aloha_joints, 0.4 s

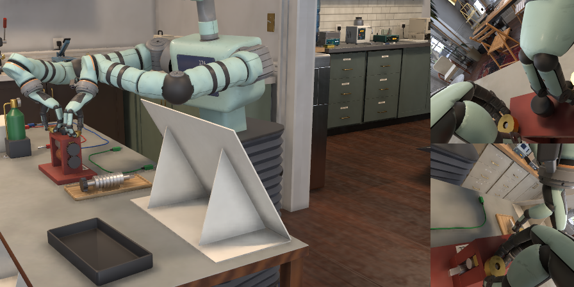R joints 80 37 -43 54 143 -119 -39, 578 -132 137, 0 -1 -100, -37 93 -1, 24, tips 13 20 104, 18 57 105, 4 56 105. L joints 89 16 -61 78 88 -132 142, 561 -28 138, 0 0 -100, -91 -42 0, 24, tips 13 -20 105, 18 -56 105, 3 -56 105. Torso joints 212. Base. Camera 1356 1342 496, -68 -68 -25, -71 71 0
[1.552, 0.286, -1.058, 1.365, 1.537, -2.307, 2.470, 0.30, 0.013, -0.020, 0.105, 0.018, -0.056, 0.105, 0.003, -0.056, 0.105, 1.391, 0.648, -0.748, 0.943, 2.499, -2.074, -0.680, 0.30, 0.013, 0.020, 0.104, 0.018, 0.057, 0.105, 0.004, 0.056, 0.105, 0.212, 0.000, 0.000, 0.000]

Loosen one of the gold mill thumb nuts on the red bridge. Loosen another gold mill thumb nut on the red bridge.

[1.380, 0.458, -0.903, 1.565, 1.316, -1.701, 1.322, 0.37, 0.013, -0.017, 0.105, 0.018, -0.059, 0.105, 0.003, -0.059, 0.105, 1.222, 0.887, -0.759, 1.492, 1.939, -1.424, 0.054, 0.39, 0.013, 0.017, 0.104, 0.018, 0.062, 0.105, 0.004, 0.060, 0.105, 0.212, 0.000, 0.000, 0.000]
